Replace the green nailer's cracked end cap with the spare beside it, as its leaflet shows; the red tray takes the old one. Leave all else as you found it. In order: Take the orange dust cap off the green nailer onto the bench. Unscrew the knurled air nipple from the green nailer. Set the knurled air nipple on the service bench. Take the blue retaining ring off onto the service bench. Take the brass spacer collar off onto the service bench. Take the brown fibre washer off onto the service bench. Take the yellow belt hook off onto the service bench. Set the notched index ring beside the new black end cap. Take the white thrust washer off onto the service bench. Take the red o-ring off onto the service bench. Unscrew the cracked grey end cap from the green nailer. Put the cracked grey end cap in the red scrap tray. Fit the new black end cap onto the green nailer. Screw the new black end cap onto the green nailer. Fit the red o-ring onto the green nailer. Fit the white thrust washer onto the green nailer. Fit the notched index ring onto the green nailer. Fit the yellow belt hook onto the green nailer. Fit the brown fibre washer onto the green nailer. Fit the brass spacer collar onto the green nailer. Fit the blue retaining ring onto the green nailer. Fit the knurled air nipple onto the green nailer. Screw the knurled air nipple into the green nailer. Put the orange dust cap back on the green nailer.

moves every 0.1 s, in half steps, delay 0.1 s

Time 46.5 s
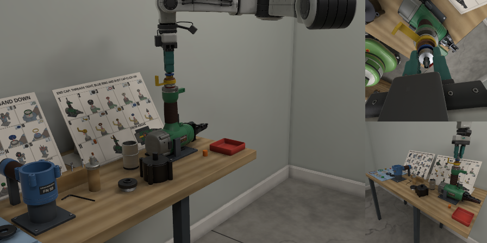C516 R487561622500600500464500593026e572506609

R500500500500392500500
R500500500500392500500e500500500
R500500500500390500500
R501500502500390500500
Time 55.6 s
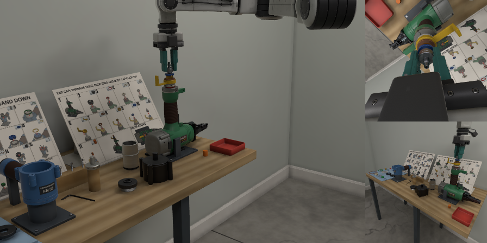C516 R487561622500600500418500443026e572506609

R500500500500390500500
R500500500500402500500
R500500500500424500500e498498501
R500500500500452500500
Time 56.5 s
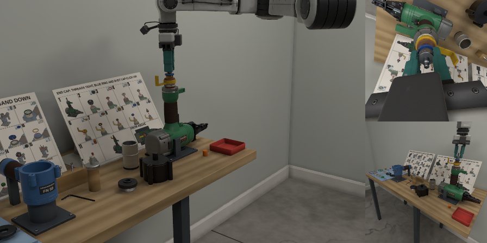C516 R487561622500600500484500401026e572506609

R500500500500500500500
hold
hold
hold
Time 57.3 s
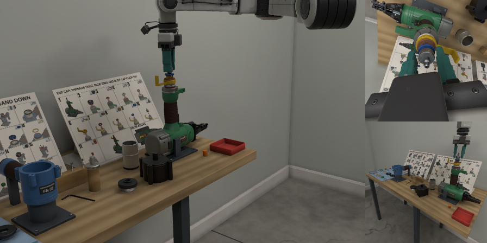C516 R487561622500600500467500406036e572506609

R500500500500598500500
R502498499500606500500
R502500499500608500500e503498501
R500500500500610500500
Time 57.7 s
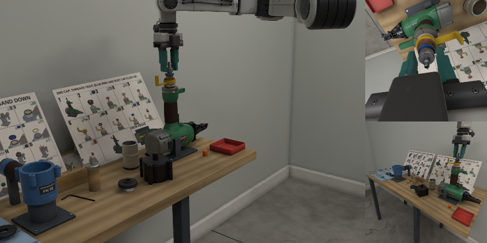C516 R487561622500600500411500454036e573506609

R500498500500610500500
R499498498499608498500e500498500
R500500500499608498500
R500500500500610500500e498496501
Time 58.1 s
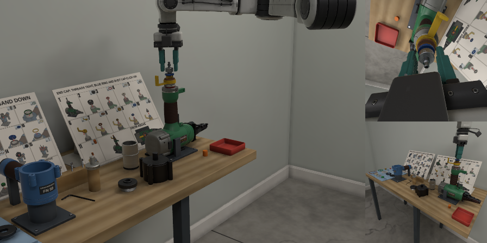C516 R487561622500600500405500532036e572506609

R502500499500610500500
R502498499500608500500
R500500500500608500500e498498501
R500500500500610500500
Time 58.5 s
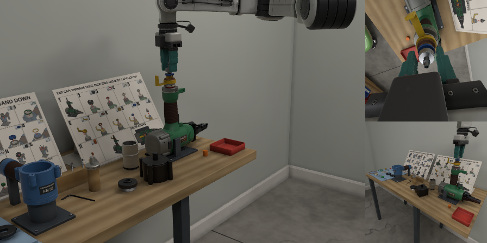C516 R487561622500600500458500591036e572506609

R500498500500610500500e498496501
R500500500499610498500
R500498500500608500500
R499500498500608500500e501498502
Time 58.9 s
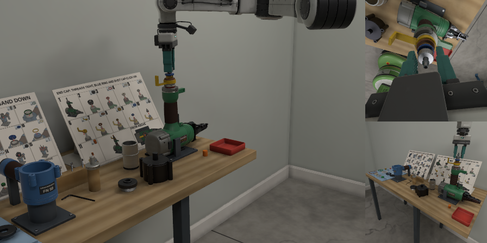C516 R487561622500600500537500593036e572507609

R502498499500610500500
R500498500500610500500
R500500500500608500500e500500500
R500500500500608500500
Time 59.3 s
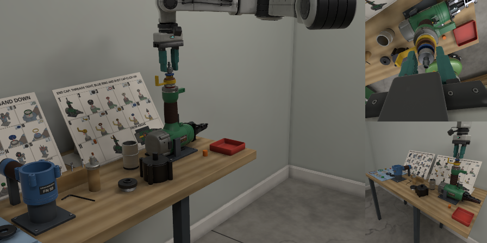C516 R487561622500600500593500538036e572506609

R500498500500610500500e498496501
R501500497500610500500
R499498498500608500500e503498501
R500500500500608500500
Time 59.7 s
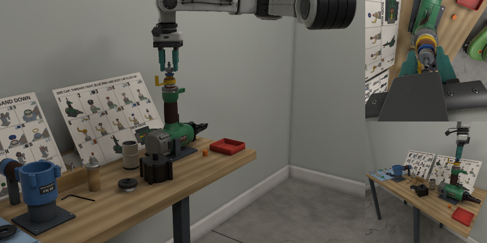C516 R487561622500600500591500459036e572506609

R500500500500606500500e503498501
R502500499500588500500
R502498499500562500500
R500498500500534500500
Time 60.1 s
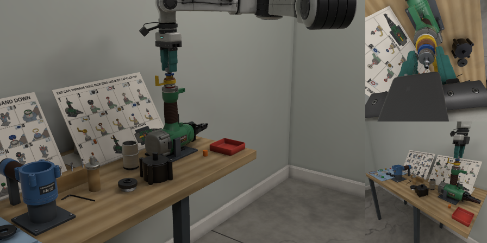C516 R487561622500600500549500413036e572506609

hold
hold
R500500500500500500464
hold
hold
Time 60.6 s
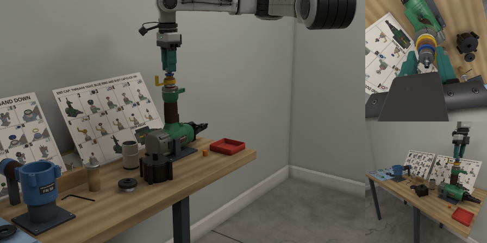C516 R487561622500600500544500410036e572506609

hold
hold
hold
R500498500500496500500
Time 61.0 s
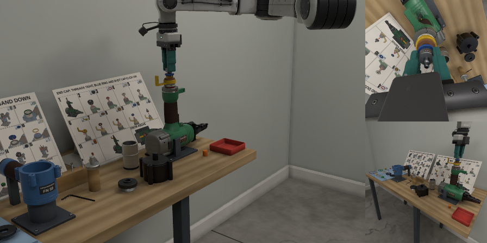C516 R487561622500600500544500410025e572506609

R500498500501478502500
R500498500501456502500
R500498500500428500500e500496500
R500498500500406500500
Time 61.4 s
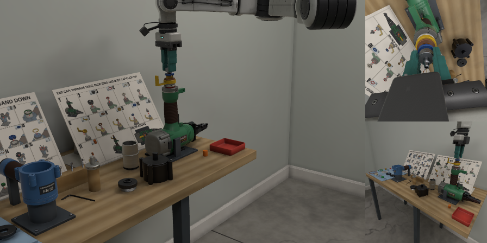C516 R487561622500600500570500428025e572507609

R500498500500398500500e500496500
R500496500500396500500
R500496500500396500500e500496500
R500496500501396502500
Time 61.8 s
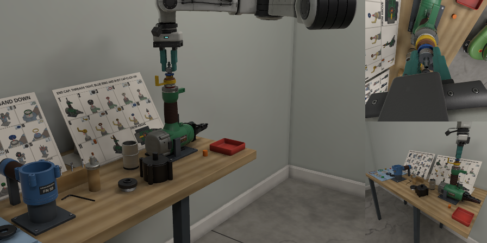C516 R487561622500600500600500506025e572506609

R500496500501396502500e503496501
R500494500500396500500
R500494500500396500500
R500494500500396500500e501498502
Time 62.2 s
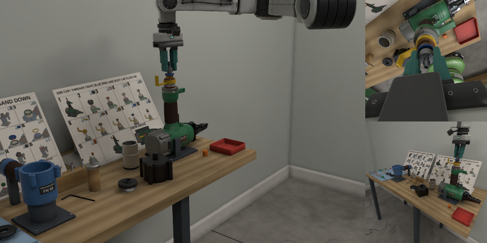C516 R487561622500600500574500567025e572507609

R500494500500396500500
R500494500500394500500e503496501
R500492500500394500500
R500492500500400500500e503494501
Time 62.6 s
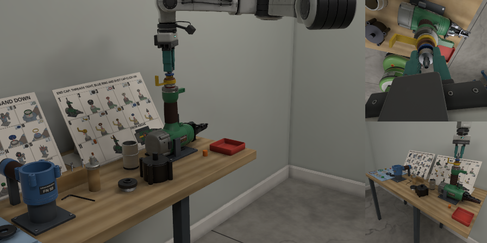C516 R487561622500600500506500600025e572506609

R500492500500418500500e502492499
R502496499500440500500e503496501
R501502497498468501500
R502500499500488500500
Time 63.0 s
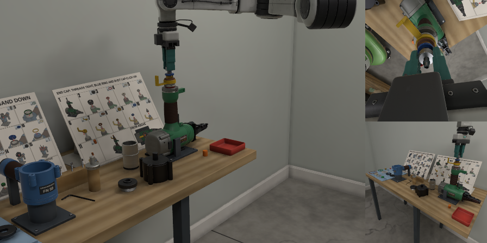C516 R487560622500600500461500592025e572506609

R500500500500498500500
hold
R502496499500502500500
R503480497500508500500
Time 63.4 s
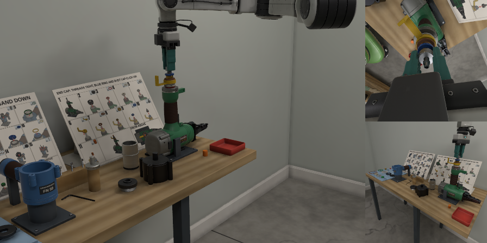C516 R487560622500600500461500592025e572506609

R510466493500514500500
R527470486500518500500
R545484478500522500500e546488506
R563504470499528498500e566498506
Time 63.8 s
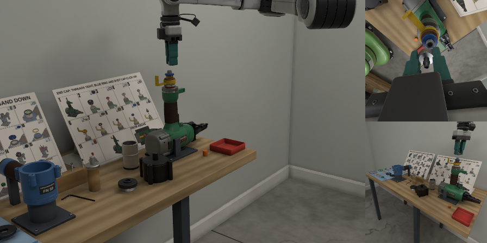C516 R493554620500600501473499596025e578503610

R574524464499534498500e574512505
R568544466498536501500e569526503
R555558472498536501500
R545574478499536498500
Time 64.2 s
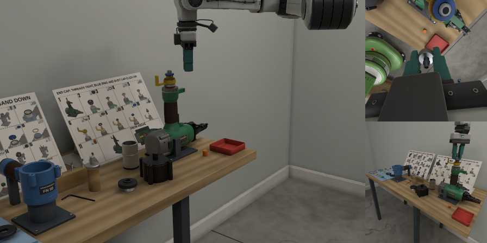C516 R506563613500600500499500600025e593508610

R538588481499536498500
R531598482500536500500
R530600483500536500500e530560489
R529602485500534500500e527560486
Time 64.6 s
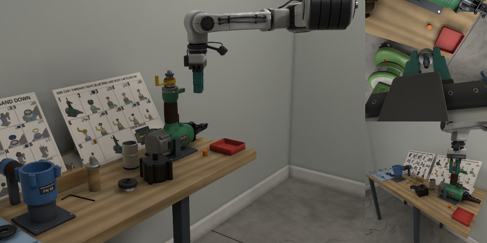C516 R514586609500600500529500596025e599520609

R529602487500534500500e530564483
R530602485500536500500e528568479
R529600485501536502500e526568475
R527600486500534500500e523568473
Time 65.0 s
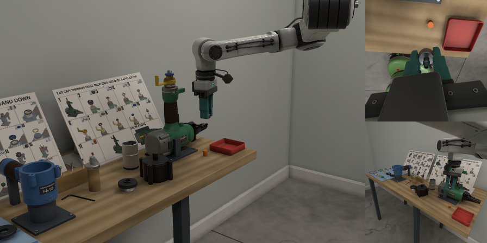C516 R520605606500600500550500587025e605535604

R527602486500534500500e518566470
R521602489502526499500
R516596493502516499500
R509578496500508500500
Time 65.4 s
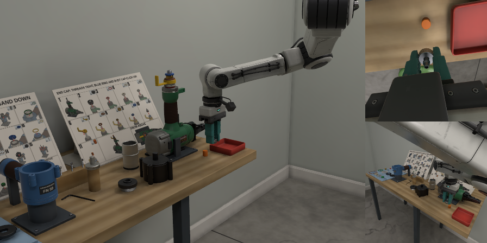C516 R524627604501600500565500576025e607548598

R504560498
R502540499
R499524498
R500510500
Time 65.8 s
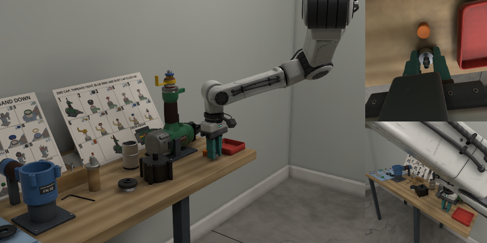C516 R525637603500600500566500575025e606553595

hold
hold
R500500500500500500516
hold
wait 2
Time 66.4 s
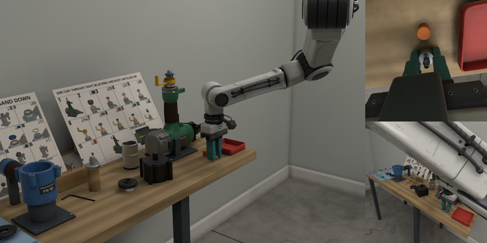C516 R525637603500600500566500575031e606554595

hold
hold
R500486500e503488507
R500462500e507478512
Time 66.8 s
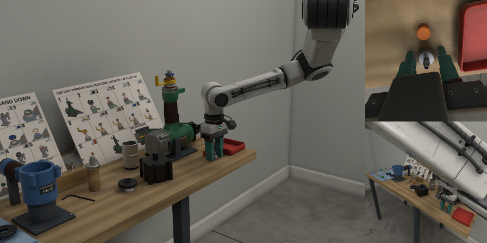C516 R525636603500600500566500575041e606553596

R496434502500500500505e507468516
R491412504e504458520
R484398509e498452525
R476396510500500500500e488448527
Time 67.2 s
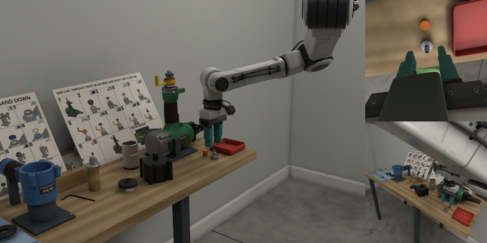C516 R523619604500600500566500575041e607544600

R473396512e481448526
R471396515e478446525
R471396515e475444524
R471396515e472444521
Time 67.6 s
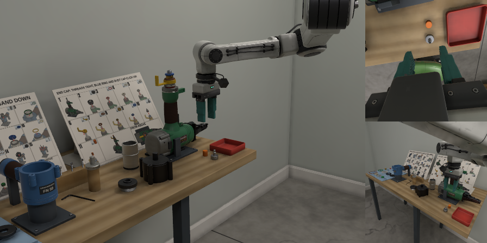C516 R517597607500600500567500575046e603533605

R471396513e473442518
R471398515e472442516
R470398515e465438515
R466398517
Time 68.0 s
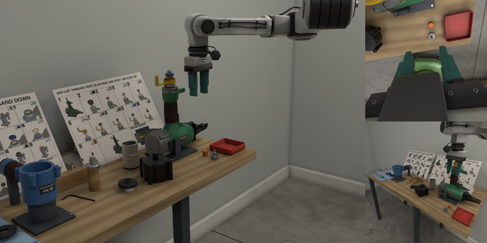C516 R510572611500600500567500575046e597520609

R457406521
R442418527
R430438535
R423466538
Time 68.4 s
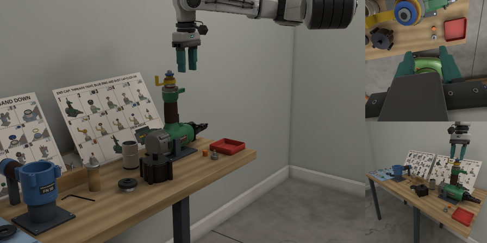C516 R499557616500600500566500575046e584510610

R430498535e431488493
R448524527e451500493
R472538516
R490540507
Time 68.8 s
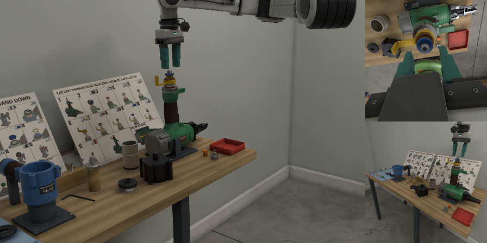C516 R488560622501600499567500575046e572510609

R496526502
R500516500
hold
hold
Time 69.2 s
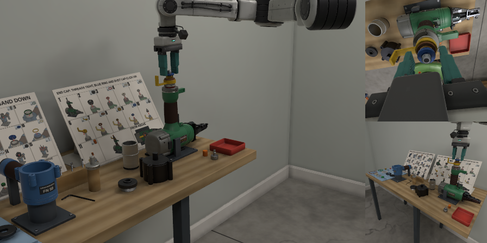C516 R487564622500600500567500575046e572512609

hold
R500500500500500500460
R500500500500500500460
R500500500500500500460
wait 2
R502498499500500500460
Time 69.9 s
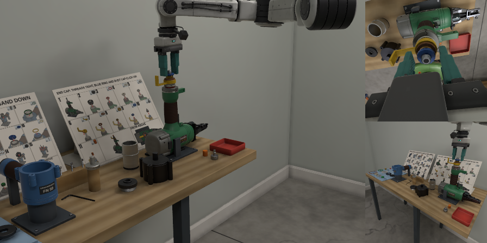C516 R487564622500600500567500575038e572512609

R502498499500500500467
hold
R502494499
R502484499
R502472499
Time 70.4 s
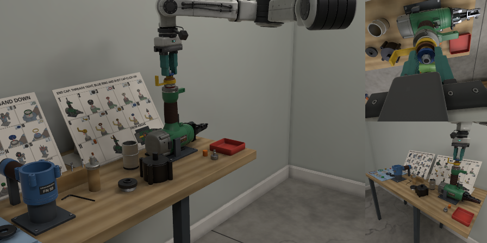C516 R487564622500600500567500575031e572512609

R500464500
R500472500
hold
hold
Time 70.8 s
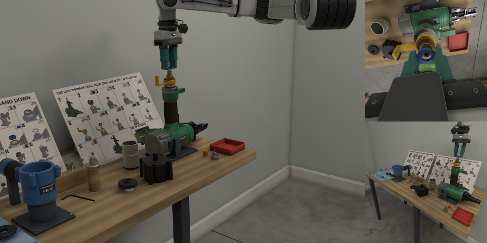C516 R487558622500600500567500575031e572509609

hold
R518498481
R538500462e540502507
R553514446e560510507
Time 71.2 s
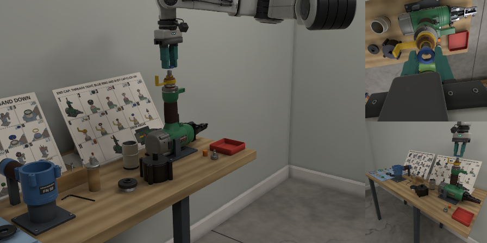C516 R490558620500600500567500575031e576509610

R561536439e565526504
R554562444e555542500
R541584458e544552496
R525598472
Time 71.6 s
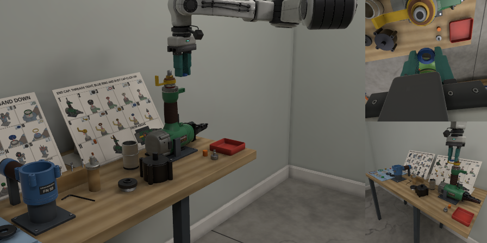C516 R501568608500600500567500575031e588517610

R516604482
R512606488
R512606488e511558486
R512606488e511554484
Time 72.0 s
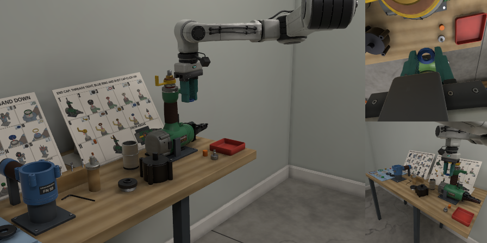C516 R505590604500600499567500575031e591531607

R510606489e507556482
R511606491e506556480
R511606491e504554479
R508604492e501552478
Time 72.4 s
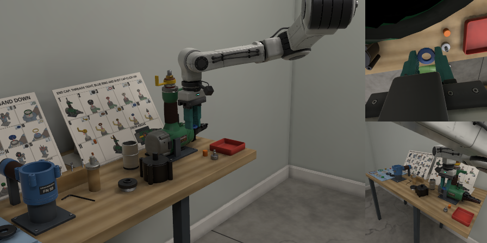C516 R507616602500600499566500575031e592543603

R506600493e494550476
R503582497e493540479
R502560499e494528485
R502540499
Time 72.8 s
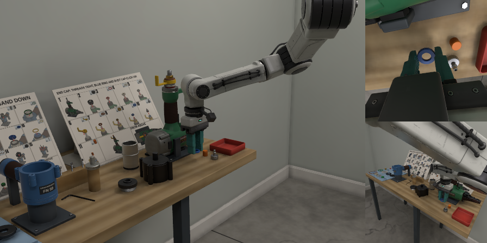C516 R508633601500600499566500575031e590551599

R502526499
R500512500
hold
hold
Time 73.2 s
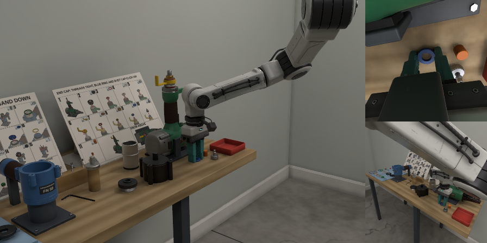C516 R508638601500600500567500575031e590553598

R500500500500500500515
hold
hold
hold
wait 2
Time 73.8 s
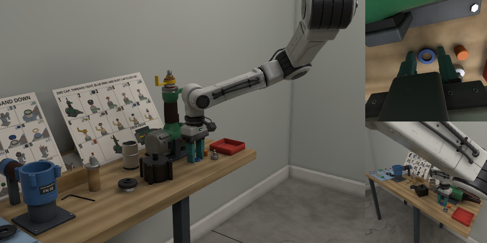C516 R508638601500600500566500575046e590553598

R500496500
R500474500
R498444501500500500494
R497416503e510458522
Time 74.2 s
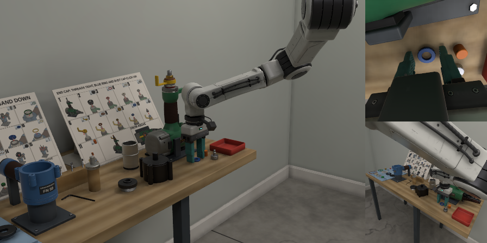C516 R508634601500600500566500575046e591551599

R495398504e507448525
R492390508500500500504e504444524
R491388508e499446522
R489388509e494442522
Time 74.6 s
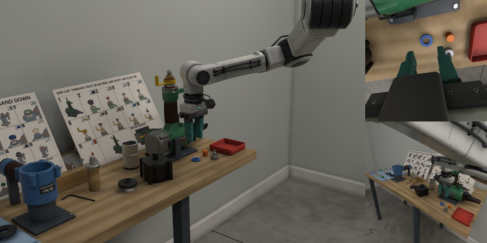C516 R507612602500600500567500575040e592539604

R489388509e492440521
R489388509e491438519
R490388511e488438516
R490388511e489438514
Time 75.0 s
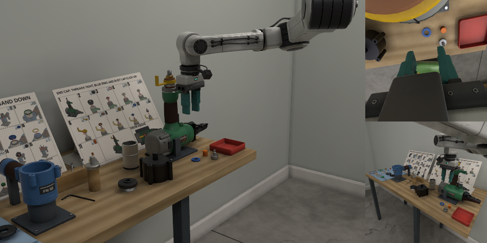C516 R504588605500600500567500575040e590526608

R488390512e485440511
R482394519e480438509
R471400528e466438506
R456420543e455446502
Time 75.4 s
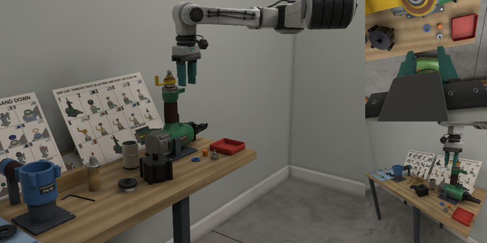C516 R501565608500600500567500575040e586513610

R445446554
R446482556
R454512549
R470538531
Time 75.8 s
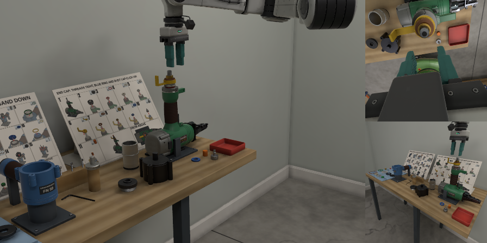C516 R489557620500600499567500575040e574509609

R485552515
R496548506
R501532502
R502514499
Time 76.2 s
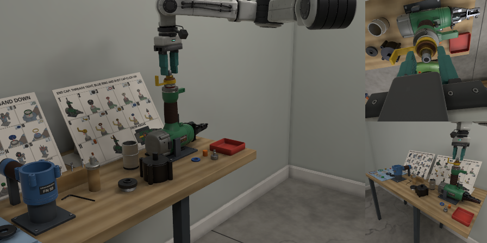C516 R487565622500600500567500575040e572514609

hold
hold
R500500500500500500460
hold
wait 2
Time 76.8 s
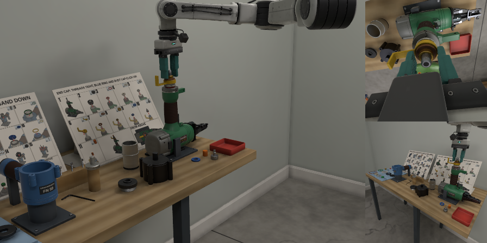C516 R487567622500600500567500575040e572514609

hold
hold
hold
hold
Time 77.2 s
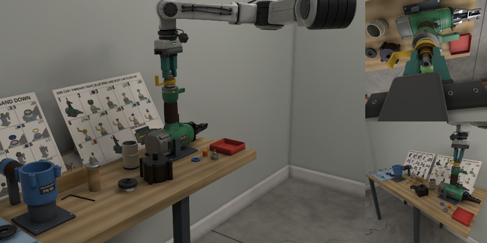C516 R487567622500600500567500575025e572514609

R500496500
R500482500e503484501
R499464498e501472502
R500456500
R500460500
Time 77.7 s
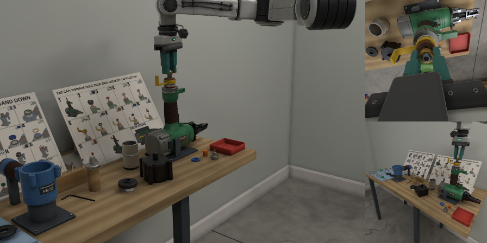C516 R487561622500600500567500575025e572510609

R500474500
hold
hold
hold
R520500480
